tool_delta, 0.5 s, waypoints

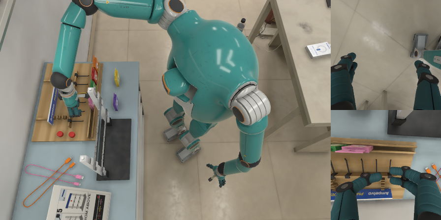R -380 1019 441, -3 100 -8, 13 -8 -99, 14, tips 0 -17 129, 12 15 131, -12 15 131. L 359 1565 222, 0 100 0, -55 0 84, 126, tips 0 75 145, 12 -74 147, -12 -74 147. Base. Camera 1916, 2 92 40, 100 -3 0

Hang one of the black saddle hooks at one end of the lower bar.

R484519567499498511501t500500500i500500501m500501500 L500500500 B500500500
